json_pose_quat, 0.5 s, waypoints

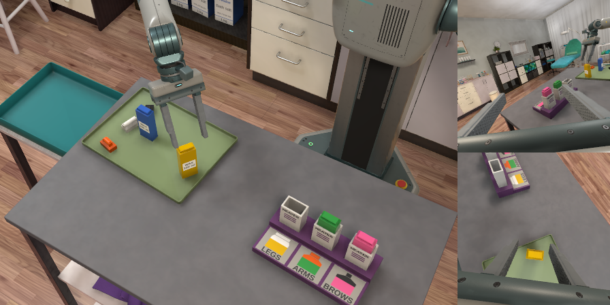R 635 -278 168, 24 37 -90, 83 -55 0, 70. L 488 421 249, 75 -66 -7, -66 -74 -12, 128. Base. Camera 1344 289 1243, -53 -33 -78, -53 85 -1
{"right": {"position": [0.635, -0.278, 0.168], "rotation": [0.107, -0.859, -0.460, -0.198], "gripper": 0.070}, "left": {"position": [0.488, 0.421, 0.249], "rotation": [0.199, 0.668, -0.298, 0.652], "gripper": 0.128}, "base": [0.000, 0.000, 0.000]}

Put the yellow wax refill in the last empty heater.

{"right": {"position": [0.634, -0.296, 0.153], "rotation": [0.108, -0.856, -0.466, -0.198]}}
